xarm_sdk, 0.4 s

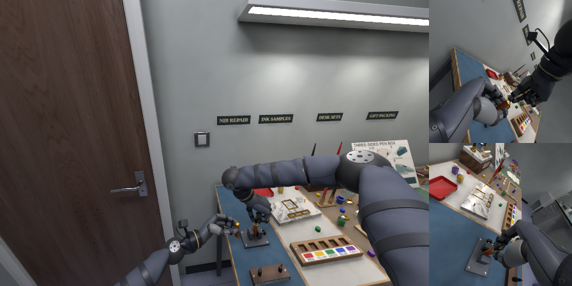R 532 -254 113, 0 0 -100, -16 -99 0, 5, tips 15 34 124, 24 53 126, 6 54 125, -10 40 66, -21 39 59. L 520 -162 105, -29 -96 -5, -96 29 0, 12, tips 15 -32 124, 20 -59 125, 4 -59 125, -13 -58 121, -27 -55 109. Base. Camera 143 -17 593, 92 -17 -36, -18 -98 0
right.set_servo_cartesian([532.4, -253.8, 112.6, 179.8, -0.1, -9.1])
right.set_gripper_position(46)
right.move_thumb(15.2, 33.5, 124.2)
right.move_index(24.1, 53.1, 125.7)
right.move_middle(6.4, 54.4, 125.5)
right.move_ring(-10.2, 40.0, 66.1)
right.move_little(-21.2, 38.9, 59.3)
left.set_servo_cartesian([519.6, -162.4, 105.4, -179.1, -87.2, -107.7])
left.set_gripper_position(103)
left.move_thumb(14.9, -32.3, 124.3)
left.move_index(20.4, -58.7, 125.4)
left.move_middle(4.1, -59.3, 125.2)
left.move_ring(-12.5, -57.7, 121.5)
left.move_little(-27.1, -55.3, 109.5)
base.move(0.0, 0.0, 0.0)

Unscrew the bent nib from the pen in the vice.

right.set_servo_cartesian([532.3, -253.3, 113.4, 180.2, -0.4, 40.8])
right.set_gripper_position(0)
right.move_thumb(15.9, 47.0, 119.9)
right.move_index(22.0, 47.6, 122.0)
right.move_middle(5.3, 46.9, 122.3)
right.move_ring(-10.1, 39.9, 60.9)
right.move_little(-20.2, 40.0, 54.1)
left.set_servo_cartesian([519.2, -162.6, 105.7, -178.7, -87.2, -108.0])
left.set_gripper_position(0)
left.move_thumb(15.6, -43.7, 121.1)
left.move_index(20.0, -50.2, 122.6)
left.move_middle(4.3, -56.1, 123.9)
left.move_ring(-12.6, -56.2, 120.9)
left.move_little(-27.0, -55.3, 109.5)
